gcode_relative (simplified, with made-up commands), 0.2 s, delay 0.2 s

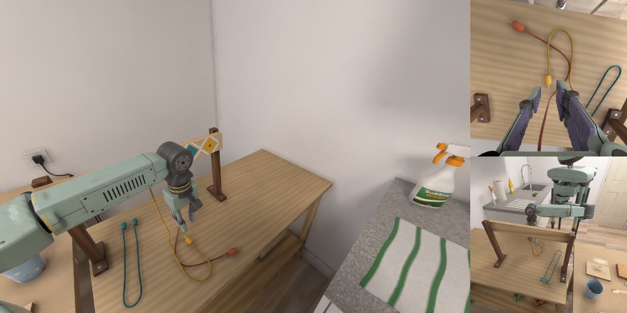R 650 -49 887, 3 2 -100, -40 92 0, 28. Base. Camera 238 -37 1360, 78 -35 -51, -41 -91 0

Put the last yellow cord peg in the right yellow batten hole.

G91 G1 X-0.4 Y-0.2 Z-17.4 A0.0 B0.1 C0.9 S27.7
